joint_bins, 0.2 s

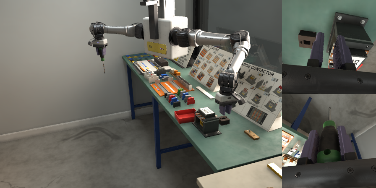R joints 97 56 -85 124 99 -97 -141, 419 -240 315, 0 0 -100, 49 -87 0, 31. L joints 74 102 -96 87 95 -68 50, 273 723 131, 0 0 -100, 92 -39 0, 20. Torso joints 395. Base. Camera 1296 1376 763, -55 -73 -40, -78 62 -7

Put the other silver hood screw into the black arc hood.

127 128 128 128 127 128 128 0 130 132 111 112 138 140 104 62 129 128 128 128
